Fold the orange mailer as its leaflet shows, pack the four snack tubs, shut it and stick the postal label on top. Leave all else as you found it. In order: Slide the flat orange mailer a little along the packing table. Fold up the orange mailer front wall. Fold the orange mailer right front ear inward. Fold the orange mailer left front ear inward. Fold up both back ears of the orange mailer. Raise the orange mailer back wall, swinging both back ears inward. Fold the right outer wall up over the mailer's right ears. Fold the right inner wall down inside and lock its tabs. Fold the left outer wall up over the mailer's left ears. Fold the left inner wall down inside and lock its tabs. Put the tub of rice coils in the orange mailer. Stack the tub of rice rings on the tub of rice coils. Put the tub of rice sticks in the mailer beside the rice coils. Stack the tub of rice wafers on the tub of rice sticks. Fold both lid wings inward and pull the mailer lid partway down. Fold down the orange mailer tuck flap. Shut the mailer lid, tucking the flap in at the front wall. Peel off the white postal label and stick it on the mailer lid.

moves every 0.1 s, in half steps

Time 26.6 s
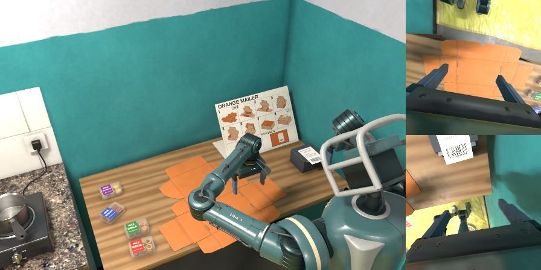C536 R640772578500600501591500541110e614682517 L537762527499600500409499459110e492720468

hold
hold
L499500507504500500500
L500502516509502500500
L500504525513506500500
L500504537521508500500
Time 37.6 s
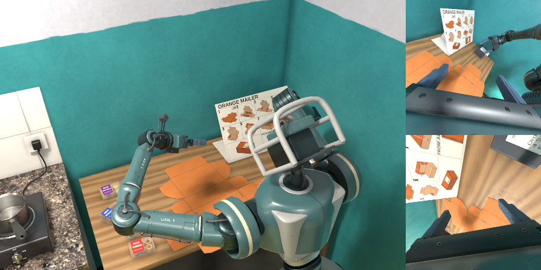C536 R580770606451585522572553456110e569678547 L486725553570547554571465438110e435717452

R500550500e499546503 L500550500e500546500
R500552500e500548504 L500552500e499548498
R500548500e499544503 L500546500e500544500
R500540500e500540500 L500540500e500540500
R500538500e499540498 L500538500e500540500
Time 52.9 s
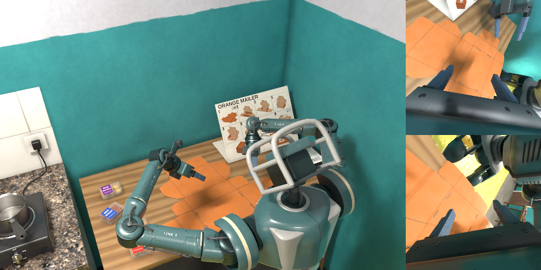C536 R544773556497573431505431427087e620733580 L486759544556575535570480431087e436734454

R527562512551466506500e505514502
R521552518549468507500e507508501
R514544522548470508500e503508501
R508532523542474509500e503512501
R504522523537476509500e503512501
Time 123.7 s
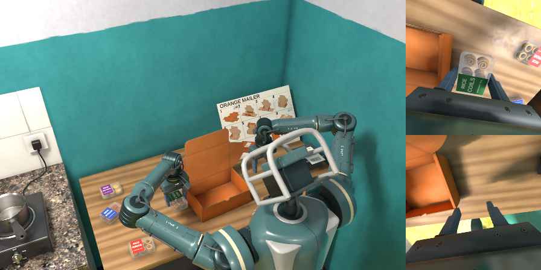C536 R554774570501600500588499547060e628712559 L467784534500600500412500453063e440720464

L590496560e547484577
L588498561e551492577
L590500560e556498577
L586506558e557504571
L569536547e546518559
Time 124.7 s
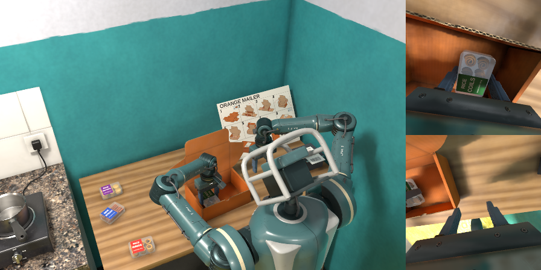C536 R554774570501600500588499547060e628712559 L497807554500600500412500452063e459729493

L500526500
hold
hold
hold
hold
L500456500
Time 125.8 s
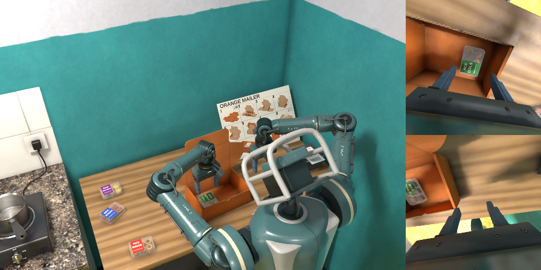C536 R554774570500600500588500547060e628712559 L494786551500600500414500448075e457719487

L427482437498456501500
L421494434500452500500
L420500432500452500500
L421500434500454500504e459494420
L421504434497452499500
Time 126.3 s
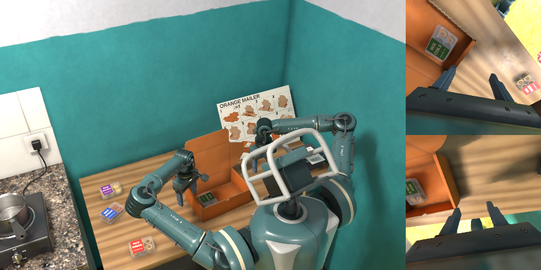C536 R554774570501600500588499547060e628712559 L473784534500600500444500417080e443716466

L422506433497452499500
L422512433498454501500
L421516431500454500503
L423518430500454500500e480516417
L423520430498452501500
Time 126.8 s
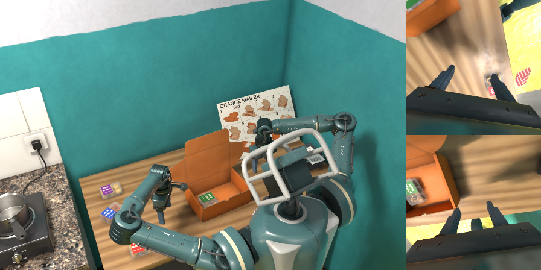C536 R554774570501600500588499547060e628712559 L452787516501600500485500401082e435720444

L427520433498452501500
L424520432500452500503e487546423
L424518432500454500500
L428518435498456501500
L456512460498474501500
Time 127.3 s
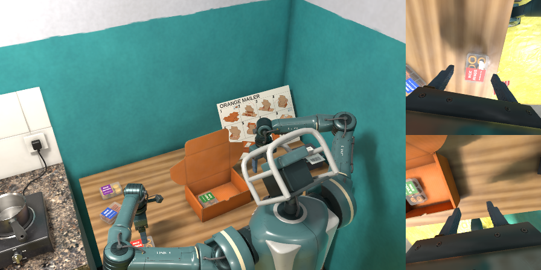C536 R554774570501600500588499547060e628712559 L432792498500600500529500404085e432730424

hold
hold
hold
hold
hold
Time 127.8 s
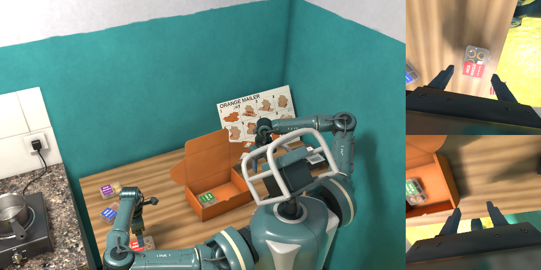C536 R554774570501600500588499547060e628712559 L430793497500600500533500405085e432731422

L503538501500500500497
L504574500500498500500e495528503
L504580498500498500497
L500564500
L500538500500500500497
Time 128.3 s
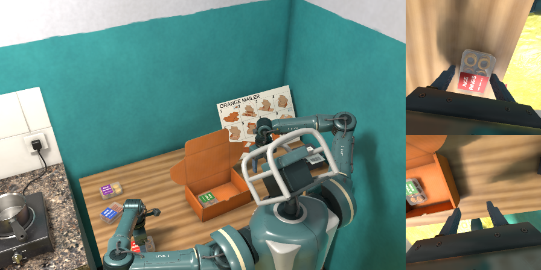C536 R554774570501600500588499547060e628712559 L431809497500600500533499406076e431736424

hold
hold
L500498500501500502497
hold
L500500500500500500497
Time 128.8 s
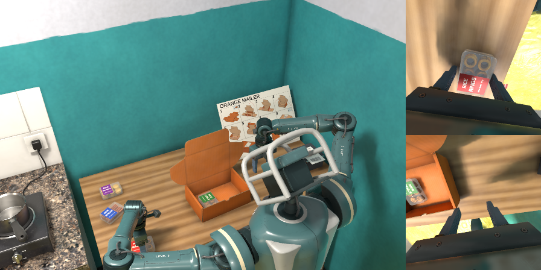C536 R554774570501600500588499547060e628712559 L431810497500600500533500406070e431736424

hold
L500500500500500500497
hold
L500500500500500500497
hold
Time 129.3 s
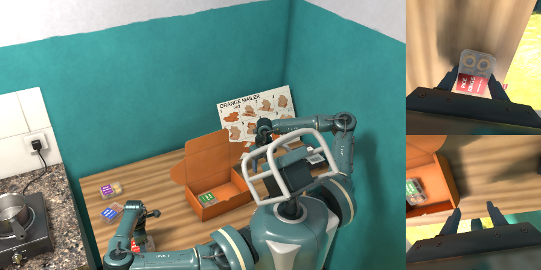C536 R554774570501600500588499547060e628712559 L431810497500600500533500406064e431736424

L500500500500500500497
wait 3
L504456503
L508418507500504500500
L519422517500528500500
L530446529500552500500e500476525
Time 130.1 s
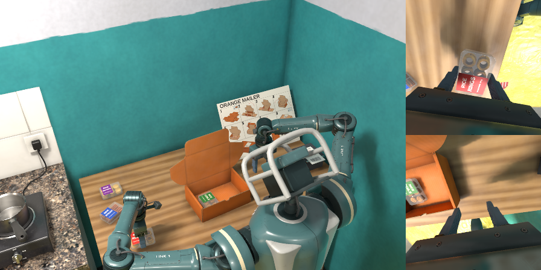C536 R554774570501600500588499547060e628712559 L433797498500600500525500403063e431734424

L538464541500566500500e500472541
L543474545500572500500e501474547
L546478546500574500500
L546478546500572500500
L546478546500574500500
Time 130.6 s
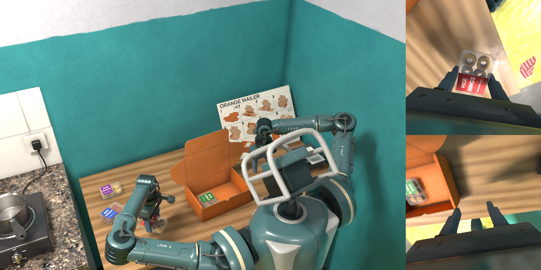C536 R554774570501600500588499547060e628712559 L444790510500600500460500408063e432727436

L546480546500574500500
L547482545500572500500e509482550
L550484546502570499500e511484553
L556484552502550499500e515484560
L564486559500526500500e521482573
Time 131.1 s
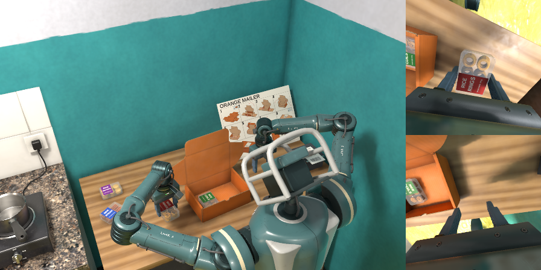C536 R554774570501600500588499547060e628712559 L458785522500600500414500448063e435723451

L574490564500512500500e528484580
L579494566e534488584
L581498565e540490581
L581498565e546490580
L579498566
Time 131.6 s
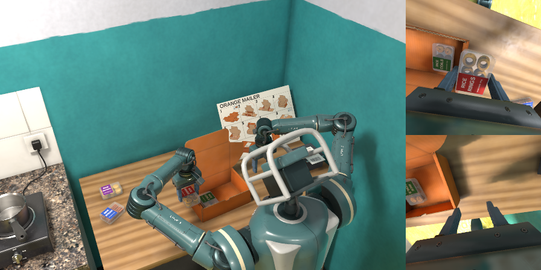C536 R554774570501600500588499547060e628712559 L479783539500600500412500453063e445720473

L579500566
L576514561
L565532553
L539560533
L514582513e510534522
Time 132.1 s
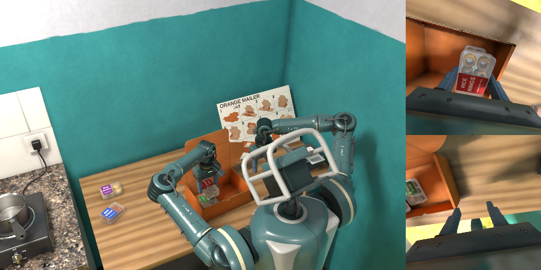C536 R554774570501600500588499547060e628712559 L497791554500600500412500453063e458724491

L501574502
L500552500500500500509
L500526500
hold
L497502499
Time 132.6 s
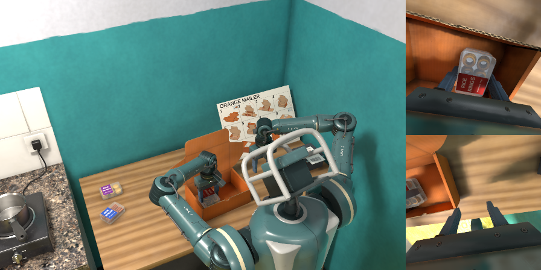C536 R554774570501600500588499547060e628712559 L497802554500600500412500453064e459729493

hold
hold
hold
hold
R530500502500498500500 L500454500
R562500500500496500500 L498410496
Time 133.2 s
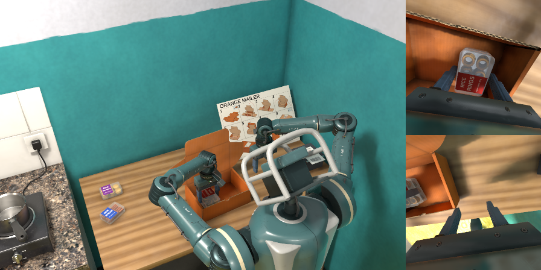C536 R557774570501600500588499548060e631713559 L497799554500600499412500453072e458727492

R577498499500496500500e573518479 L481406483
R569500501500496500500 L456428465499500498497
R539500501 L432454451
R513500500 L420474441500498500500e447488429
L414484438498498501497e451488422
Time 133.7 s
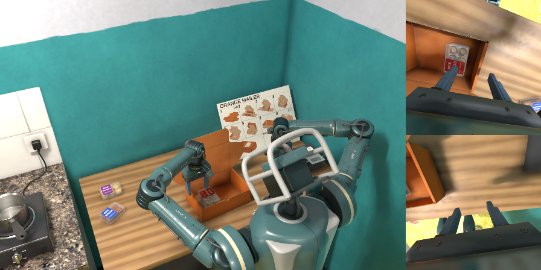C536 R570774570500600500587500550060e644717554 L484782544500600500412500452069e448719478

L414484438500498500500
L414484438500498500500
L414484438498498501497
L415484437498498501500
L414482435500498500497e475506420
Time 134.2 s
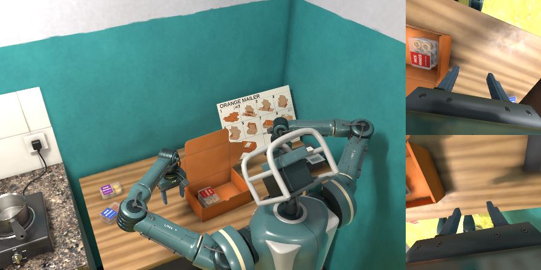C536 R570774570500600500587500550060e644717555 L460777528500600500413500451063e437721456

L413484436500498500500e480506422
L421484443
L451490465
L484496488
hold
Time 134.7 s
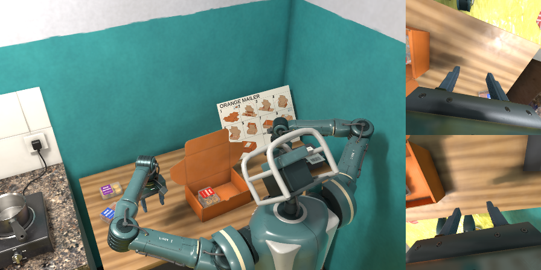C536 R570774570500600500587500550060e644717555 L444774516501600500413501450060e434722442

hold
hold
hold
B501502498
B504506494
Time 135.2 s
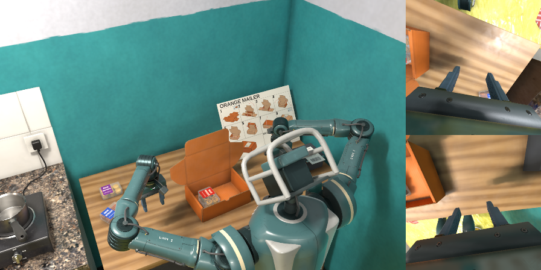C536 R570774570500600500587500550060e644717554 L444774517500600500413500450060e433722442

B508513487
L498502501500498500500 B512520480
B516525474
L497502499500500500500 B519529470
B521531467
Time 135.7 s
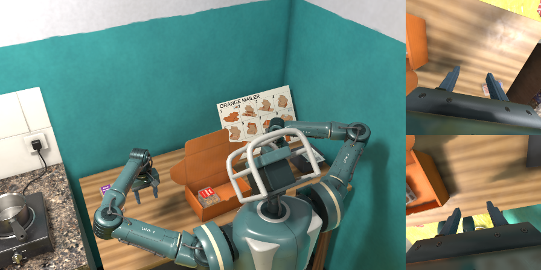C536 R566774570500600500591500542060e638717548 L435774528500600500409500458060e420722454

B523533465
L500500500 B523533465
B522532466
B519530469
B516526474
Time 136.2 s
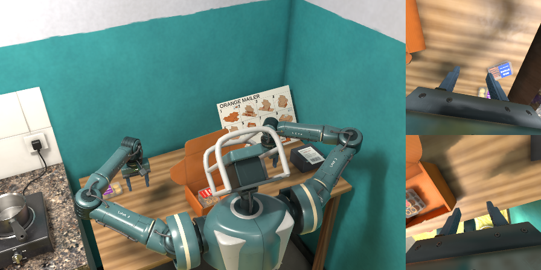C536 R560774570500600500595500531060e629717540 L426774544500600500405500469060e400722474

B513520479
B510514484
B506508491
hold
hold
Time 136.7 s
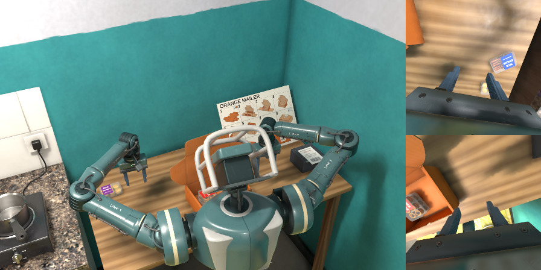C536 R558774571501600500597500526060e625717537 L422774552500600500404500473060e393722483

hold
hold
hold
L486510496500468500503
L472518490500436500506
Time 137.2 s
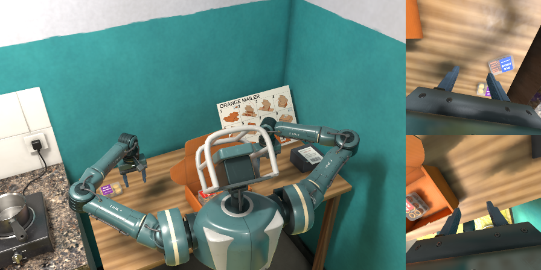C536 R558774571500600500597500526060e625717537 L421776551500600500409500458066e393723482

L464522488500426500500
L465522490500426500503
L466522491500424500500e493506483
L465522490499424498503e495502482
L466520489499424498500
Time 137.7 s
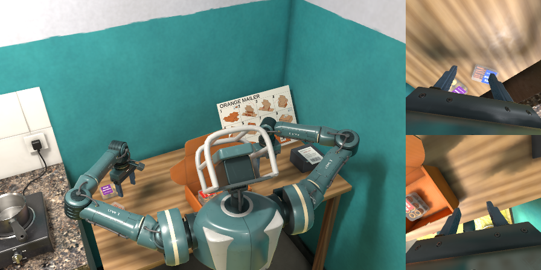C536 R558774571500600500597500526060e625717537 L411782548501600500458500409072e390725477

L466522489500424500504
L466522489498426501500
L466522489498424501503
L465522490500424500500
L465522490500426500503e495506482
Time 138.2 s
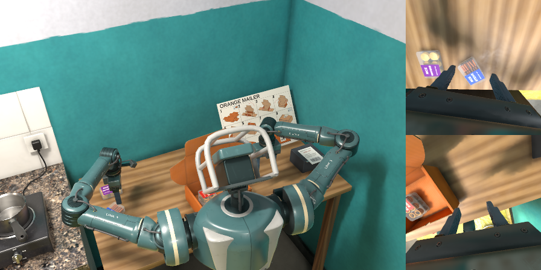C536 R558774571500600500597500526060e625717537 L402787545500600500527500404082e388729472

L466522489500424500500e497502486
L467520490500424500503
L466522491500426500500
L467520490498432501500
L480512493500456500500
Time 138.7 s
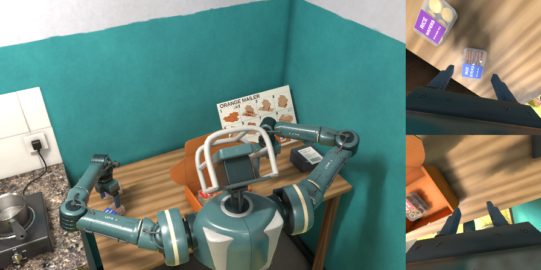C536 R558774571500600500597500526060e625717537 L393793543500600499581500441085e387730469

L494504497500484500500
hold
hold
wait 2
L501498502
L503498501
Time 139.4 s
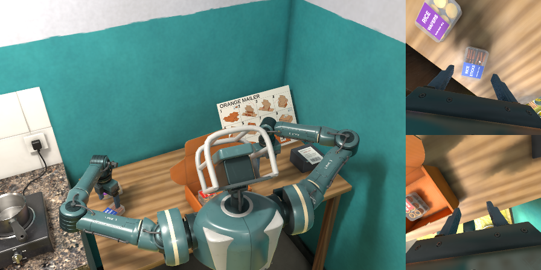C536 R558774571500600500597500526060e625717537 L393793543500600499582500443085e387731469

hold
hold
hold
L500538500500500500497
L501574497
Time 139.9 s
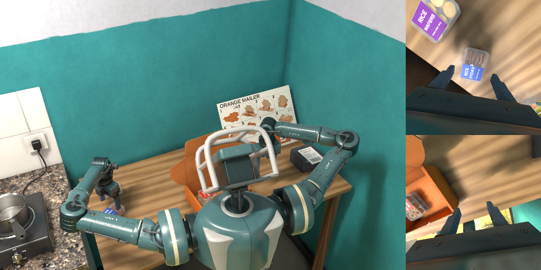C536 R558774571500600500597500526060e625717537 L393798543500600499582499443082e387732469

L501582497500502500497
L500566500e499512507
L500538500501500502497e500504504
Le500500500
hold
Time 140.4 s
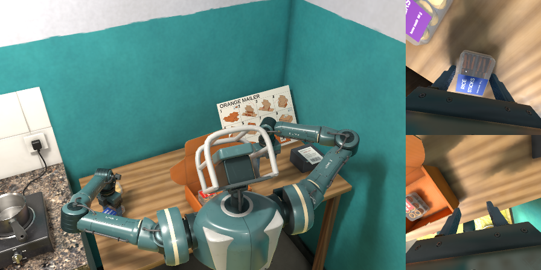C536 R558774571500600500597500526060e625717537 L394810542500600500582500443077e387735471

L500498500500500500497
hold
L500500500500500500497
hold
L500500500500500500497
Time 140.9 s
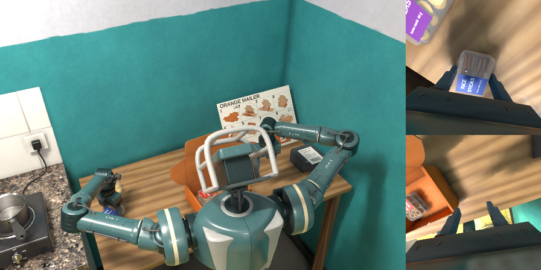C536 R558774571500600500597500526060e625717537 L394810542500600500582500443068e387735470

hold
L500500500500500500497
hold
L500500500500500500497
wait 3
L504454500
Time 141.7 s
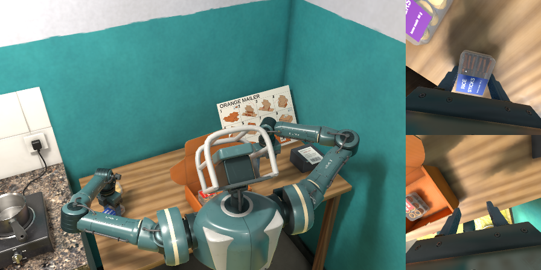C536 R558774571500600500597500526060e625717537 L394810542500600499582500443064e387735470

L514414497501504497497
L536420492502530499500
L556454485500558500500
L568472483498572501500e502488495
L575480479498576501500e502488499
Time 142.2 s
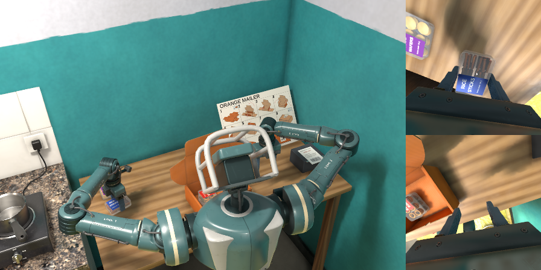C536 R558774571500600500597500526060e625717537 L404794540500600500557500418063e387731467

L582484478500578500500e502488499
L582484478499578498500
L580484479499578498500
L580484479500576500500
L580484479500576500500
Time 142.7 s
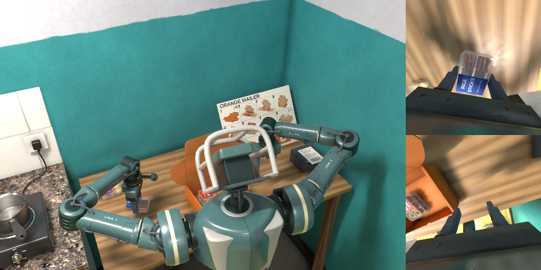C536 R558774571500600500597500526060e625717537 L426789533500600500487500401063e388728469

L583482480499576498500e510478526
L582484483499576498500
L579486486500576500500
L579486494500576500500
L581488502499572498500e524474557
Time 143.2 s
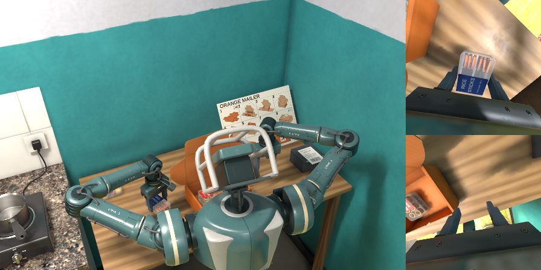C536 R558774571500600500597500526060e625717537 L448785529499600500424499435063e392723479

L588490516501546497500e539468572
L595492528502518499500e554466587
L598494542500504500500e565472594
L596496550e572480590
L592498557e578486585
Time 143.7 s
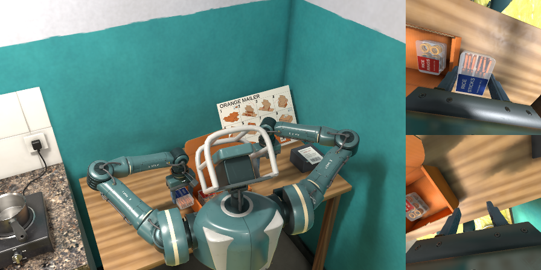C536 R558774571501600500597499526060e625717537 L473784536499600499412499453063e408715502

L592498559e581490577
L592500559e584496570
L592500559e586502562
L592498559e587506555
L590498560e590508549
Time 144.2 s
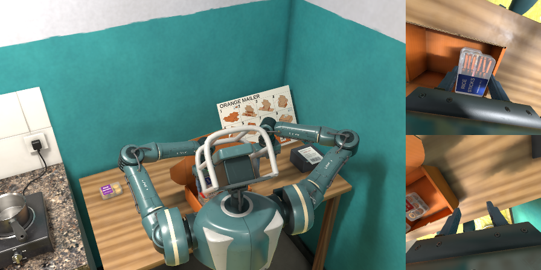C536 R558774571501600500597499526060e625717537 L498783552499600499412499453063e431714520

L590498560e594512542
L585506556e591520537
L565536544e571532530
L542572532e549542523
L518596520e527550520
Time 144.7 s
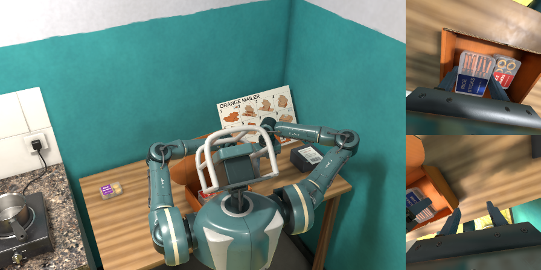C536 R558774571501600500597499526060e625717537 L518791564500600499412499453063e453721530

L502600508e510548515
L496580502
L498554501502500499509
L498526501
L497510499
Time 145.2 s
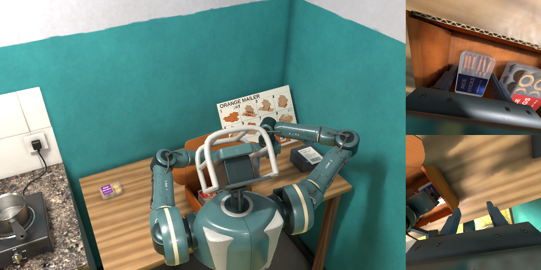C536 R558774571500600500597500526060e625717537 L519809565500600500412500453072e455731532

hold
hold
hold
L500454500
L500410500
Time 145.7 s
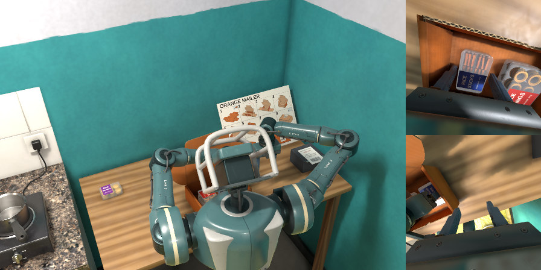C536 R558774571500600500597500526060e625717537 L519806565500600500412500453072e455729532

L497394499
L491402491497500499500
L462430475497490499500
L431464458500478500503
L415486448500472500500e413466461
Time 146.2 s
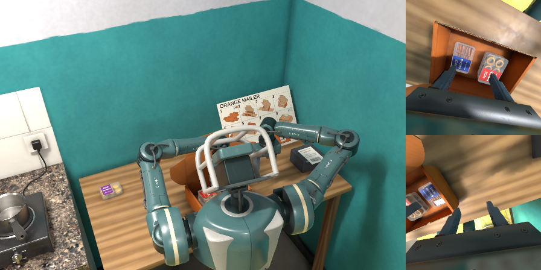C536 R558774571500600500597500526060e625717537 L508784559501600500417501444075e444717526

L410496444498472501500
L410500444498472501500
L410500444498472501500
L411500446500472500500
L410500444498472501503e421490431
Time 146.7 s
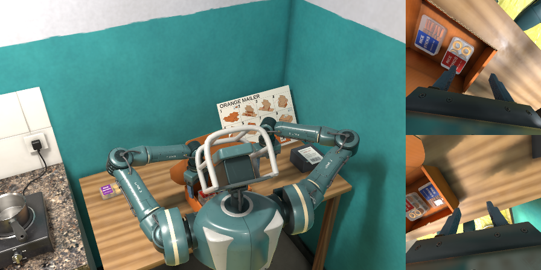C536 R558774571500600500597500526060e625717537 L486784546501600500433501426075e420712513

L409500442498472501500e425494425
L410500444498472501500e426502419
L408500448498472501500e431510415
L404502454498472501504e431518408
L400502471498470501500e443524413
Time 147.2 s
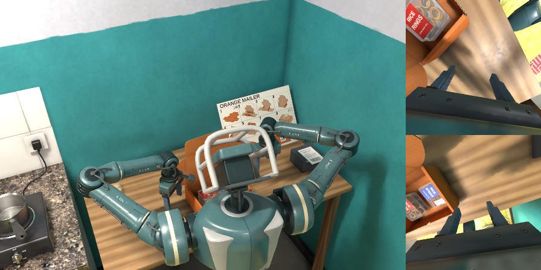C536 R558774571500600500597500526060e625717537 L459784531501600500457500410079e400714490

L397504490498468501500
L399508516498468501500
L403510539499468503500
L411512553499470503503
L414512560501472502500
